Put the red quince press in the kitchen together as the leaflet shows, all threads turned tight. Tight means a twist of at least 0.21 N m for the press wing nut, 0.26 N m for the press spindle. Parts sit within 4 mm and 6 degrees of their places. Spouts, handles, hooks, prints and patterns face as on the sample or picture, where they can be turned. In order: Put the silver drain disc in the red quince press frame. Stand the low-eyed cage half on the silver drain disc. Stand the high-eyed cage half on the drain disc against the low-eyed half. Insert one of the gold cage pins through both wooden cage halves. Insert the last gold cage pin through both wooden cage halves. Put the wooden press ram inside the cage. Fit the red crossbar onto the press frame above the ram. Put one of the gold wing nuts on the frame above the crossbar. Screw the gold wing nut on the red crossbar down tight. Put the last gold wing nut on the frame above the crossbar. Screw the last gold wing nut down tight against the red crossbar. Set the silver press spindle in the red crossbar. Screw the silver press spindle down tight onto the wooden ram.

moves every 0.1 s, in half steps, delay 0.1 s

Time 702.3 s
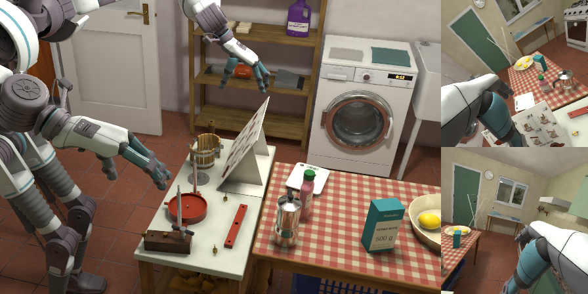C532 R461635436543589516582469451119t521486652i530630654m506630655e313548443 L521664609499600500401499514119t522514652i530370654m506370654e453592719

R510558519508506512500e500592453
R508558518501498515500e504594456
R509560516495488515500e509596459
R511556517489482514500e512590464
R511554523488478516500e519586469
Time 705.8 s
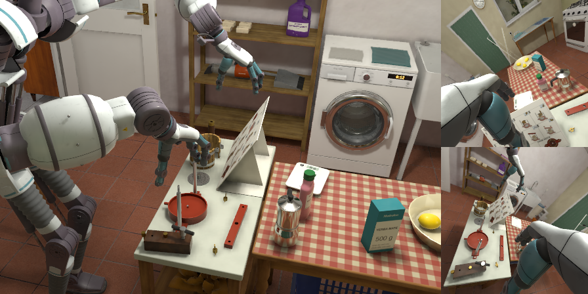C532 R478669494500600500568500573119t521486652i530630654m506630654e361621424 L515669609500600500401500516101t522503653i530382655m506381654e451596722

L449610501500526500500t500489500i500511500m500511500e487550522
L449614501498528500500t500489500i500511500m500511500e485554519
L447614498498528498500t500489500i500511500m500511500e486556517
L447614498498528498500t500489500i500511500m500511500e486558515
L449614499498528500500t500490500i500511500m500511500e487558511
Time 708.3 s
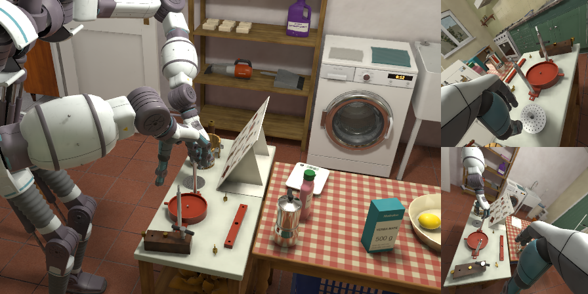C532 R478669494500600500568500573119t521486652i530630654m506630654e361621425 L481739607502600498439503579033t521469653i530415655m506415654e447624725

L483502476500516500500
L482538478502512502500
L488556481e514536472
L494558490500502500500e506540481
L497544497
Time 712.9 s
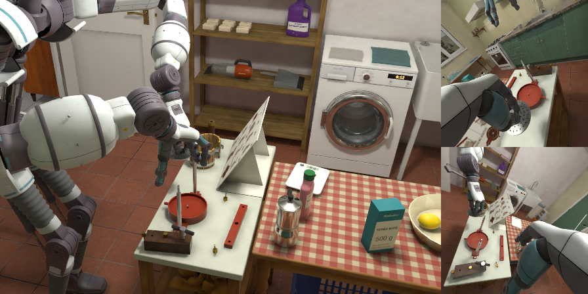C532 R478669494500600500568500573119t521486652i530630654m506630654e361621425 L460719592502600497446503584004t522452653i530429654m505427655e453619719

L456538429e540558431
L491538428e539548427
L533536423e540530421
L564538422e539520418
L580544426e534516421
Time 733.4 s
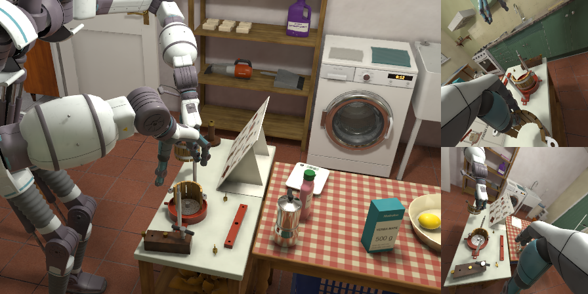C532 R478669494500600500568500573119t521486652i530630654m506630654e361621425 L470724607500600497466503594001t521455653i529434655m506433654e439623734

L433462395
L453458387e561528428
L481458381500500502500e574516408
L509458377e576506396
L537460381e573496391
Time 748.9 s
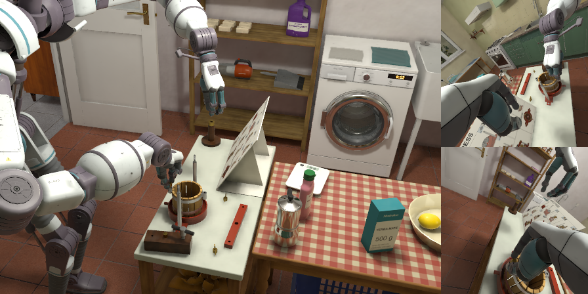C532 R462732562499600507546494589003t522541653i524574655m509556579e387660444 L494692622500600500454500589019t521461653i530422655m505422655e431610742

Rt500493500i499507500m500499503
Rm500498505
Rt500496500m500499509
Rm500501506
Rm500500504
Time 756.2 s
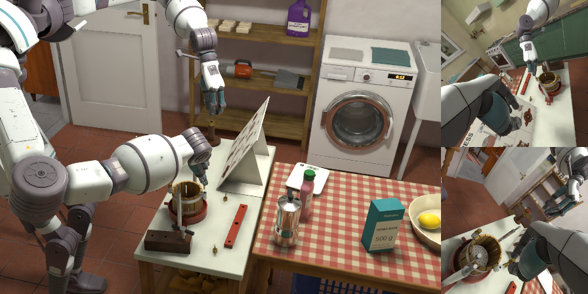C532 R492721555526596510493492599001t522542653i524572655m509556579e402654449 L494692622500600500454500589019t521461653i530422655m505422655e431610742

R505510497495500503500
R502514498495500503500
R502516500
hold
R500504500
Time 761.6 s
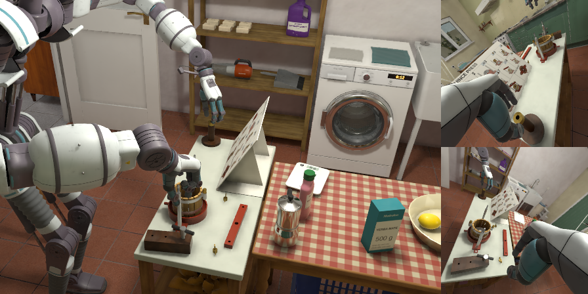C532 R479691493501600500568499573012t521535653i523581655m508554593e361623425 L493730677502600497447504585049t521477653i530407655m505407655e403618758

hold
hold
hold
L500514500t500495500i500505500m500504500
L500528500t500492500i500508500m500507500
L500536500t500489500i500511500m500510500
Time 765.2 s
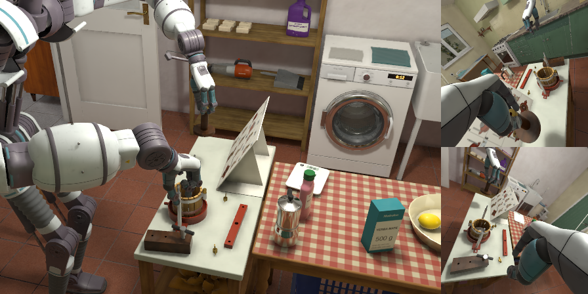C532 R479691493501600500568499574012t521535653i523581655m508554593e361624425 L485695625502600498447503585016t522461653i530428654m505421655e425612746

L481462373t499495499i500499501m501506498e589500430
L481462375t499496499m501505498e589500423
L479462374e589498413
L479464374t498497499i500499500e589498405
L479472372t498498500m500504499e584502398
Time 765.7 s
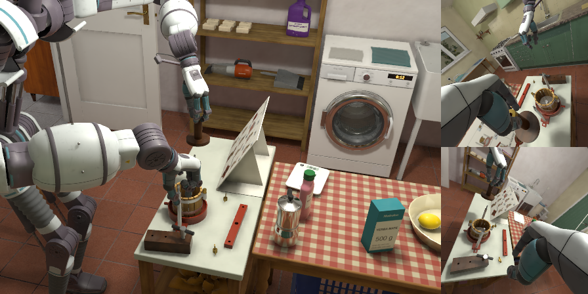C532 R479691493501600500568499574012t521535653i523581655m508554593e361624425 L480686592502600498447503585017t522461653i530426655m506421655e449611725

L480486377t499499500i500500499m500503499e577508392
L482510389e565520400
L486538409t500498499e551536411
L491570432498500500500e532554431
L494590454t500497499e517566451
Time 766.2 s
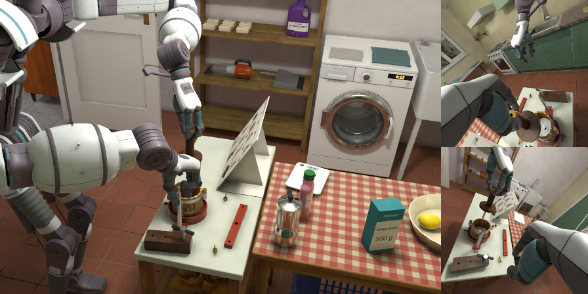C532 R479691492501600500568499574012t521535653i523581655m508554593e361623425 L475688563501600498447503585018t521462653i530426654m506422655e465618700

L495594476t500499500i500497501e505566470
L498582491e497556487
L502552500
hold
hold
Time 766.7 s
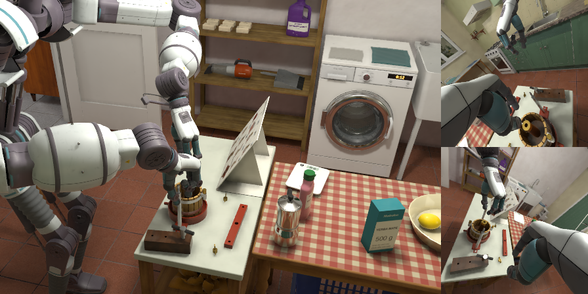C532 R479691493501600500568499574012t521535653i523581655m508554593e361623425 L475707558501600497447503584017t521461653i530424655m506424654e465629695

L500500502
hold
L500506500t500503500i500497500m500497500
L502526500t500506500i500494500m500493500
L500548500t500509500i500491500m500490500
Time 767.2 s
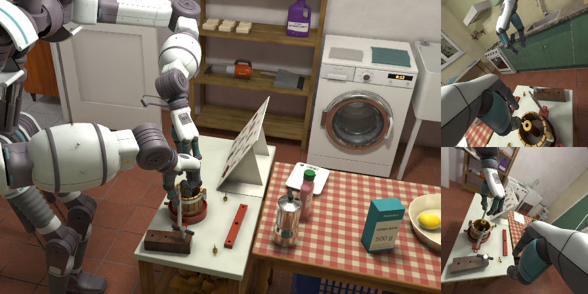C532 R479691493501600500568499574012t521535653i523581655m508554593e361623425 L475708559502600497447504584019t521462653i530422655m506422654e465631695

L500560502t500511500i500489500m500489500
L502558502t500510500i500490500m500490500e493532494
L502552502e495526495
L500540500
L498524500
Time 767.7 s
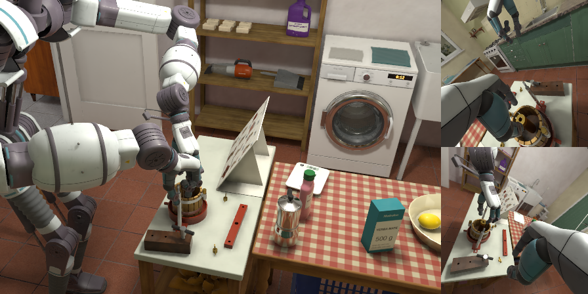C532 R479691493501600500568499574012t521535653i523581655m508554593e361624425 L475722559502600497447503584046t521475653i530409655m506408654e463639694

hold
hold
hold
R500500500 L500512500t500497500i500502500m500502500
L500526500t500493500i500506500m500505500
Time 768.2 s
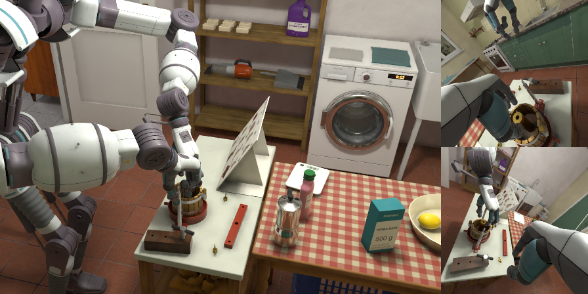C532 R479691493502600500568499574012t521535653i523581655m508554593e361623425 L475725559502600497447504584047t521475653i530408655m506408654e463641694

L500536500t500490500i500509500m500509500
L500536500t500489500i500511500m500510500
L500524500t500491500i500507500m500511500
Lt500497500i500505500m500505500
Lt500504500i500504500m500504500
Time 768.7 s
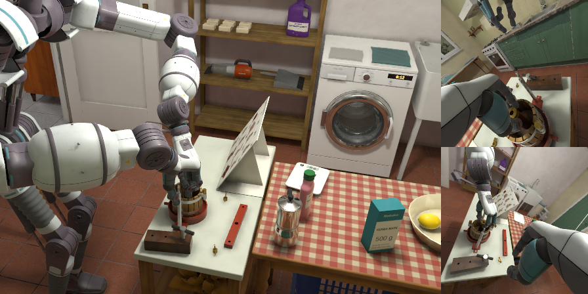C532 R479691493502600500568499574012t521535653i523581655m508554593e361623425 L475732559502600497447503584022t521463653i530420655m506420655e462645693

Lt501496499i500504499m500500499
Lt501488497i500507498m500502499
L500500502t502482495i500509496m500504498
Lt501490497i500505498m500503499
Lt500491498i499507498m501505499
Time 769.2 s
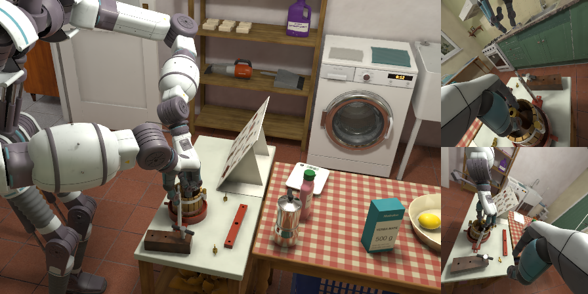C532 R479691493501600500568499574012t521535653i523581655m508554593e361623425 L475732559502600497447503584019t522461652i530423654m506421654e462645693

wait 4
L500496500
L500490500e504488499
L500484500
L500484500t500489497
L500490500t500490497m500504498
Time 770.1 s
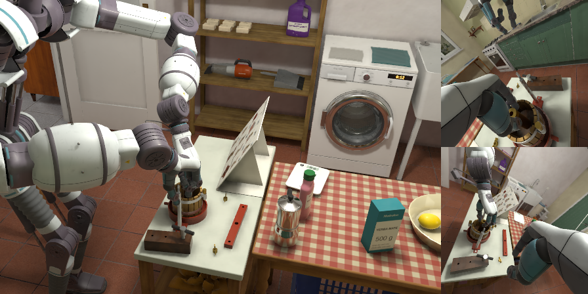C532 R479691493502600500568499574012t521535653i523581655m508554593e361623425 L475730559502600497446503584019t521462653i530424654m506421654e462643694

Lt501489497
Lt501487497i500507498m500505498
Lt501486496i500508498m500506498
Lt501485496
L500502500t501484495i500510497m500508497
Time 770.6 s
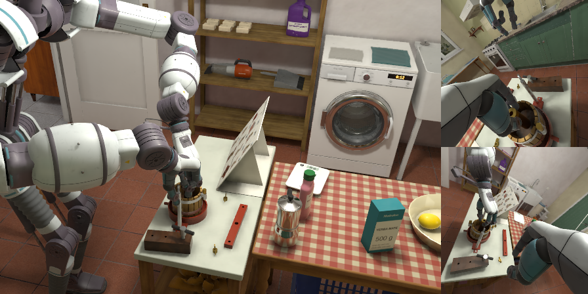C532 R479691493501600500568499574012t521535653i523581655m508554593e361623425 L475729559502600497447503584018t521461653i530424654m506421654e463643694

L500508500
L500512500
L500512500t501485496i499509497
L500510500
L500506500
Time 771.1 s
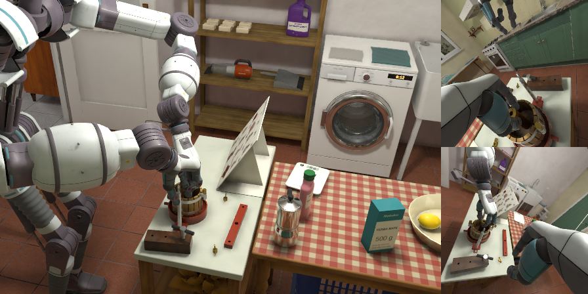C532 R479691493501600500568499574012t521535653i523581655m508554593e361623425 L475731559502600497447503584018t521461653i530425654m505422654e462645693

hold
L500502502t501486497i500508498m501506498
Lt501487497
Lt500489497i500507498m501505498
Lt500496499i499503499m500503499
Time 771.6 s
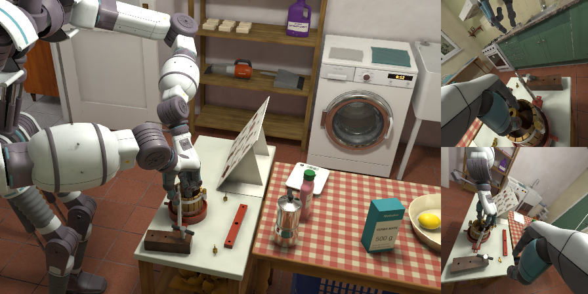C532 R479691493502600500568499574012t521535653i523581655m508554593e361623425 L475732559502600497447503584018t521461653i530425654m506421654e462645693

Lt500501500i499500500m499500500
Li500499500
Lt500501500m500499500
Li500499500
L500500500t500502499i500498499m500497499
Lt500506499i499493499m500494499
Lt500509500i500489500m500492500
Lt500506500m501495500
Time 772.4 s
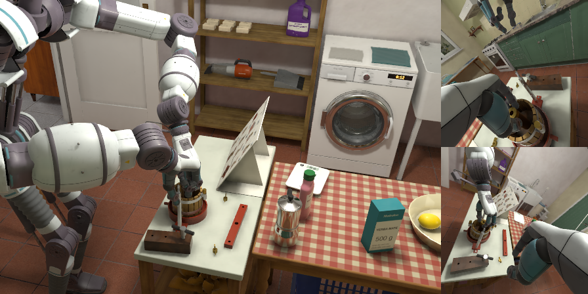C532 R479691493501600500568499574012t521535653i523581655m508554593e361623425 L475732559502600497446503584029t521467652i530419654m505416654e462645693

Lt500503501i500496501
hold
Li500501500
Li500501500
hold
L500498500t500501500i500499500m500499501
L500482500500498500500t500504500i500496500m500496501
L502458500500494500500t500507500i500493500m500493501
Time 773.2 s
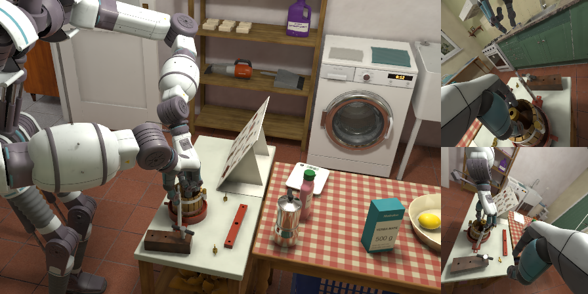C532 R479691493501600500568499574012t521535653i523581655m508554593e361623425 L475731559502600497446503584039t521472653i530412655m506412654e462644694

L514446493500486500500e509478496
L530450486500476500500i500497500m500497500e512484482
L555466473500466500500t500501500e515500462
L582486465500456500500e517516444
L598506456500450500500e519528424
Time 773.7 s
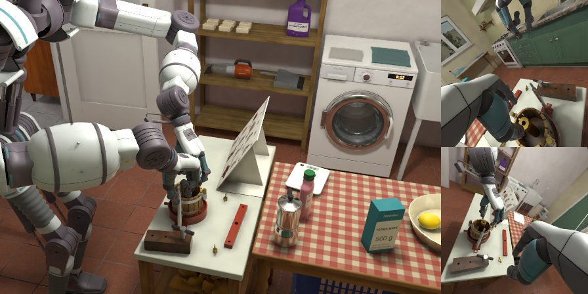C532 R479691493502600500568499574012t521535653i523581655m508554593e361623425 L483720555502600497430503571051t521478653i530406655m506406655e465643687

L607520452500446498500e516536411
L605536452500444498500e510544402
L598554454501446496500e504548398
L582576463501464496500e497550413
L566592472501484496500e490548434
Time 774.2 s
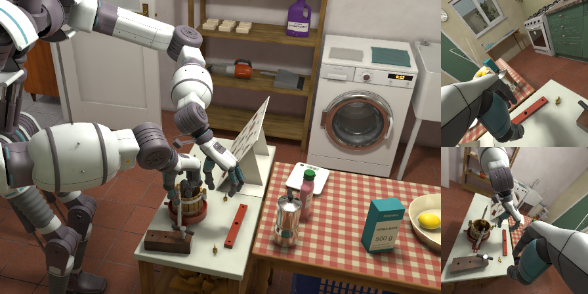C532 R479691493501600500568499574012t521535653i523581655m508554593e361623425 L509730544502600499405502532051t521478653i530406655m506406655e467653663

L545592483e488542454
L525586491e485540468
L511566496e486532480
L502548498
L500526500
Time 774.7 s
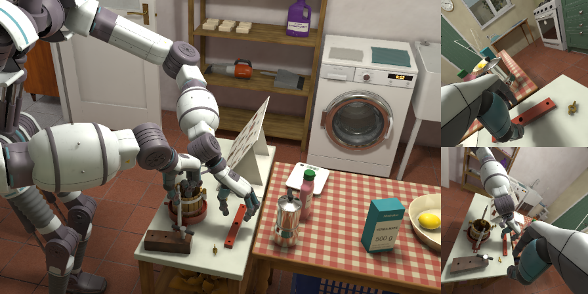C532 R479691493502600500568499574012t521535653i523581655m508554593e361623425 L518750541503600499404503528051t521478653i530406655m506406655e464662655

L498512500
hold
hold
L500512498t500498500i500502500m500502500
L502522498t500495500i500505500m500505500
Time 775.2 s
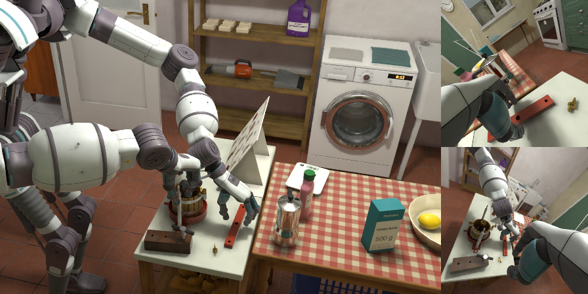C532 R479691493501600500568499574012t521535653i523581655m508554593e361623425 L518752540503600499404504528051t521478653i530406655m506406655e463663655

L500530498t500491500i500508500m500509500
L500528500t500489500i500510500m500511500
L500520500t500488500i500511500m500511500
Lt500496500i500506500m500506500
Lt500496500i500505500m500504500
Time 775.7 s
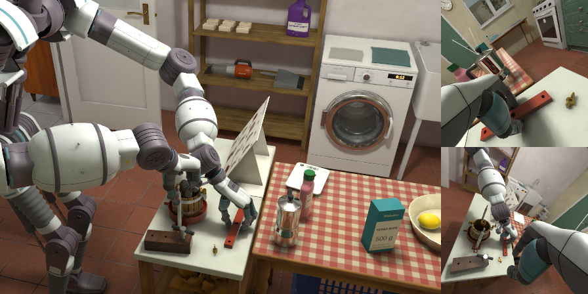C532 R479691493501600500568499574012t521535653i523581655m508554593e361623425 L518759540503600499404503528026t521466654i530419655m506419655e462666653

Lt500497499i500503499m500502499
Lt501488497i500508498m500505498
Lt502481494i500512496m500507497
hold
Lt502481494i499513496m500508497
Lt502480494i499513496m500509497
Lt502479494i499514496
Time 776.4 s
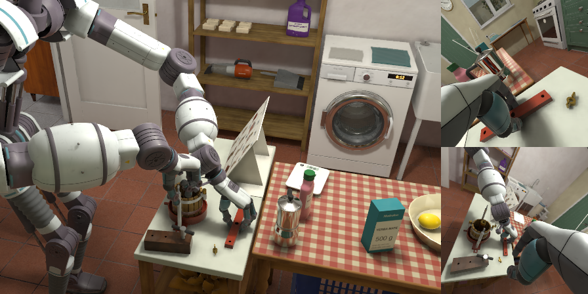C532 R479691493501600500568499574012t521535653i523581655m508554593e361623425 L518759540503600499404504528022t522464653i530421654m505421655e462666653

hold
hold
L498476502t501480494i500512496m501507497e509484506
L493450503t501482495e515472516
L480418508i500511497m501506498e517462533
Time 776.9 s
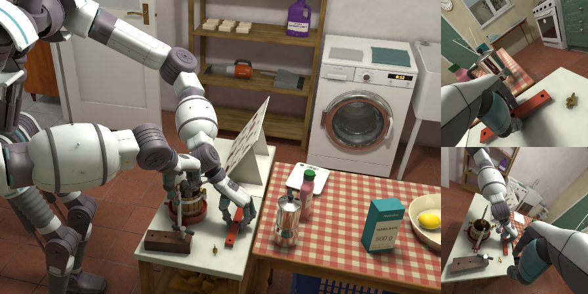C532 R479691493502600500568499574012t521535653i523581655m508554593e361623425 L518754540504600499404504528022t521464653i529422654m506422655e463664655

L457404517500498500500t501483496e515462542
L443396524e513460550
L432400528502498502500e510462549
L426404531502496502500t501484496i500510497e508466547
L423406532t501486496i500508497e507466543
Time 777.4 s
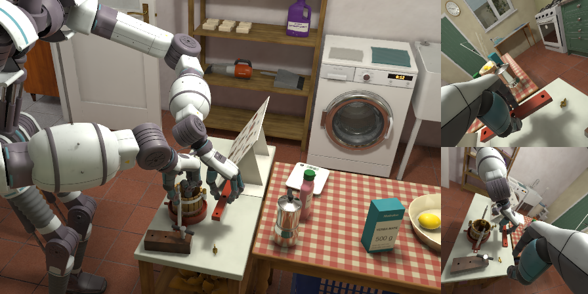C532 R479691493502600500568499574012t521535653i523581655m508554593e361623425 L503729547504600499404504526023t521465653i530422655m506421655e466654668

L419410531502498502500t501487497i500508498m500505498e505468540
L419414533502498502500t500488497i500507498e505468534
L423424532e504472528
L428438529502498502500e501478523
L439460525e498490516
